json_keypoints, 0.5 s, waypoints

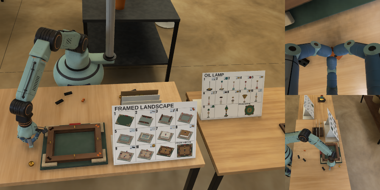R 534 -237 19, 0 0 -100, 67 -74 0, 7, tips 0 -10 131, 10 5 132, -11 5 132. Base. Camera 1520 69 1221, -72 18 -67, 17 98 8
{"arm": {"points": [534.4, -237.1, 139.2, 525.6, -227.4, 19.2, 543.4, -247.1, 19.2], "thumb": [0.0, -10.3, 131.2], "index": [10.2, 4.8, 132.4], "middle": [-11.2, 4.8, 132.2]}, "base": [0.0, 0.0, 0.000]}

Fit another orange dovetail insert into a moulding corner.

{"arm": {"points": [574.3, -203.5, 170.6, 566.8, -198.7, 50.5, 586.4, -202.7, 50.8], "thumb": [0.0, -5.3, 128.1], "index": [-0.5, 0.0, 124.4], "middle": [-0.3, 0.1, 124.3]}}
